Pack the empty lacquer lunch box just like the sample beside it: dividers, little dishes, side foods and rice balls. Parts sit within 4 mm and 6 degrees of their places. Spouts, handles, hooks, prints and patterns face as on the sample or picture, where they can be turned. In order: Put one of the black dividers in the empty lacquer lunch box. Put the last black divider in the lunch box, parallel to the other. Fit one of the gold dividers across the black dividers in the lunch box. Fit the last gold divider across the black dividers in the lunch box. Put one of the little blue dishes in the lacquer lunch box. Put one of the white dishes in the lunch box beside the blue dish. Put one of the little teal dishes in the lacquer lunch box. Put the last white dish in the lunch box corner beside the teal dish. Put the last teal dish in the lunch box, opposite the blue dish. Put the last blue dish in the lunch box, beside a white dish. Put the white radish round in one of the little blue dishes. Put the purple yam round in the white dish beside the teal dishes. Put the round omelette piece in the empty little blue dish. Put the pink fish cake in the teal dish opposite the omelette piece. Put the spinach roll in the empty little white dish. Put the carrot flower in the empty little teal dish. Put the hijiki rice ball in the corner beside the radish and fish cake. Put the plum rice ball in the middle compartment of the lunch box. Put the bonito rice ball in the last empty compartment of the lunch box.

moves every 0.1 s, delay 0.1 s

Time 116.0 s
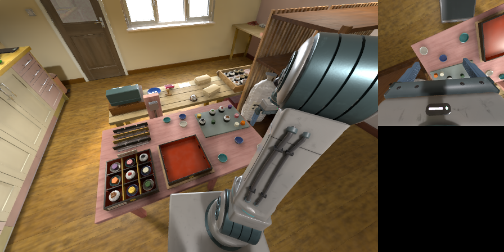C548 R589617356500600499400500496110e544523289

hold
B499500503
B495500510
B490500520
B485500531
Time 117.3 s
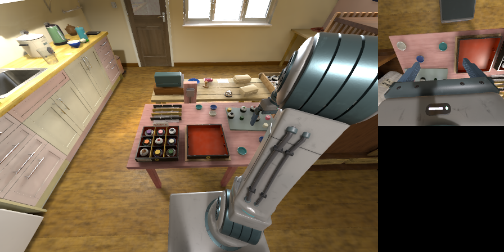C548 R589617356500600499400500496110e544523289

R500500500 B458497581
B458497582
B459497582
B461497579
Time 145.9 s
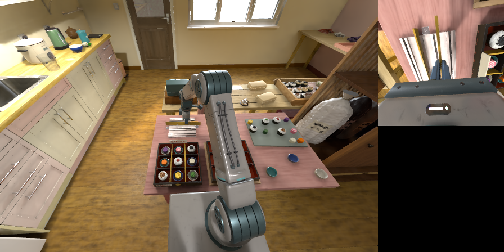C548 R500667404499600500491500400004e520553338

R543492449499535501500
R544498448500539501500
R545500448500540501500
R545500448500540501500
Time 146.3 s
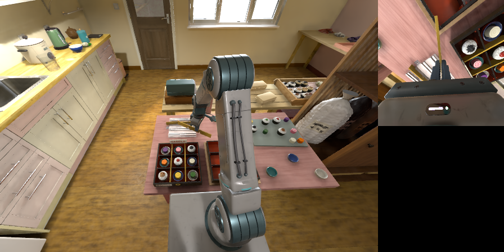C548 R518665382498600501440500420004e525539324

R546500448500540500500
R546500448500540500500
R545500448500539500500
R545501448500537500500
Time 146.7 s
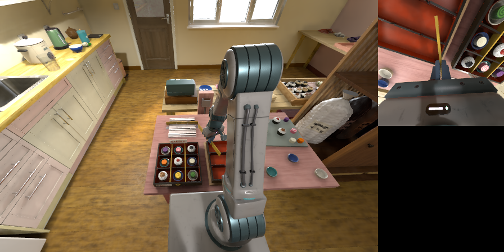C548 R537665359499600503406500467004e531531312

R542508451500529500500
R537517458500518500500
R524523473500509500500
R511523487
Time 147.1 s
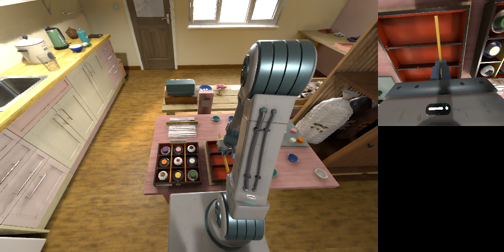C548 R551671342499600504400499497004e540530310

R503514496
R500505499
hold
hold
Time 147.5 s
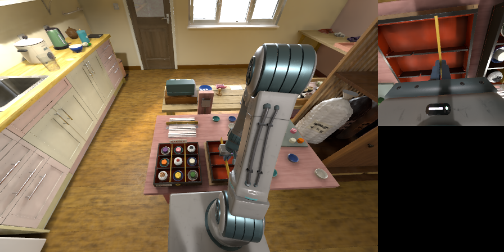C548 R552675341499600504400500498004e543532313

hold
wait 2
R500504500
R501509500
R501510499
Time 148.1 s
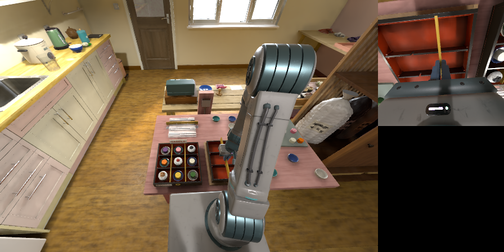C548 R552676341499600504400500497004e544533315

R500508498
R500508498
R500509499
R500510500498500500500
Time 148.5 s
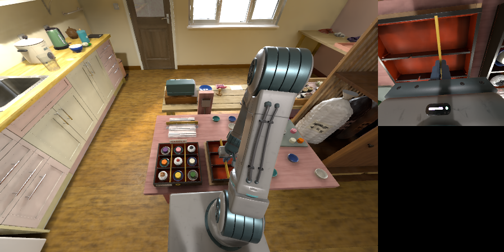C548 R552680340499600505400500497004e547536319

R500511500
R500511501498499499500
R500510501497500499500
R500508501
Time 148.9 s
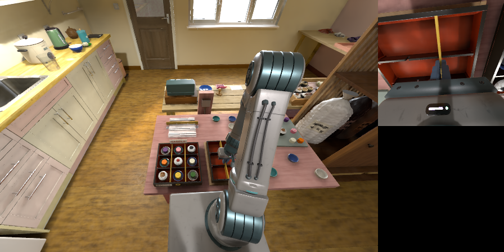C548 R552684340500600501400500497004e545540324

R500506500499500500500
hold
hold
R500502500
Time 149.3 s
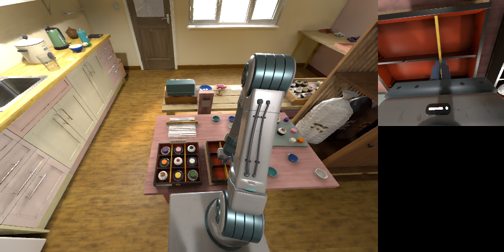C548 R552686340500600500400500497004e546541326

hold
R500502500500500500513
hold
hold
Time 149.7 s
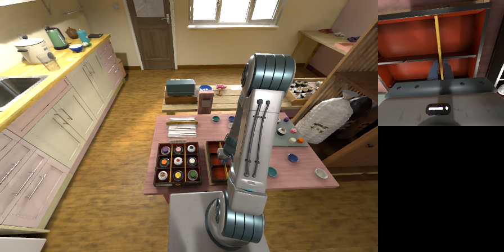C548 R552686340500600500400500497017e546541326

hold
hold
hold
R500487500
R498473502500499500508
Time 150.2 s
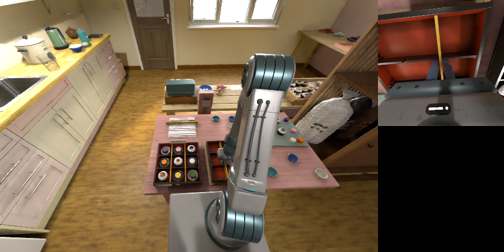C548 R552685340500600500400500497017e545539324

R491464511500496500500
R483464523500492500500e466482474
R474474536500484500500e469493488
R466486545499476500500
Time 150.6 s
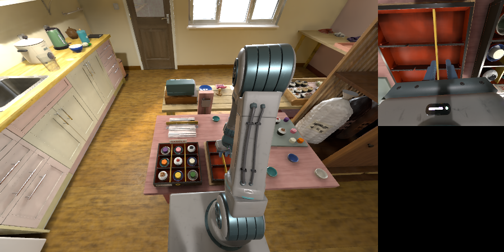C548 R546671350500600500401500484025e533532315

R463496551499470500500
R463500552500468500500
R463500551501467501500
R462500550501466501500
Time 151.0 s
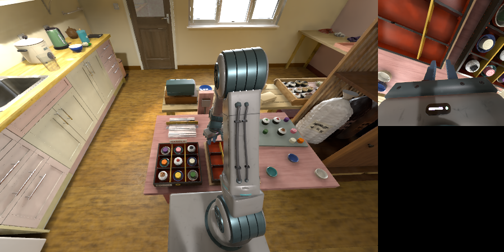C548 R531669371500600499419500442025e526538322

R463500551500466500500
R463501551500467500500
R463500551501467501500
R463500551501467501500
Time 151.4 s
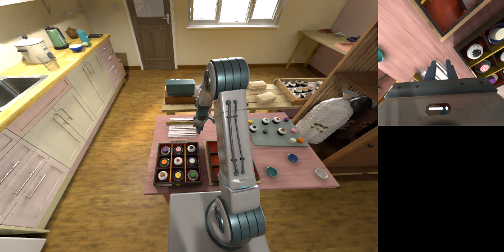C548 R515670393500600499456499410025e523547333

R463500551501468500500
R463502550501471500500e487535526
R465506548501478501500
R468511544500486501500
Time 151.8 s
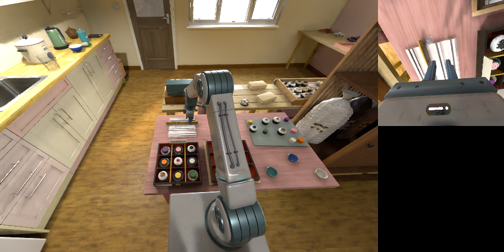C548 R500671414500600499497499400025e518562345

R478518531500493500500
R488520516501498500500
R496513506
hold
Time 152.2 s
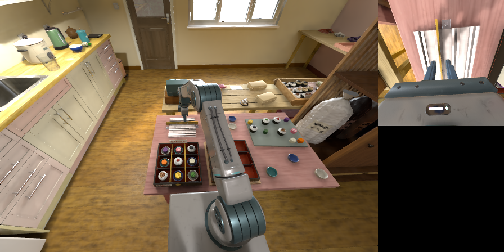C548 R493678423500600499503499400025e515575351

hold
hold
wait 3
R500510499
R500519499
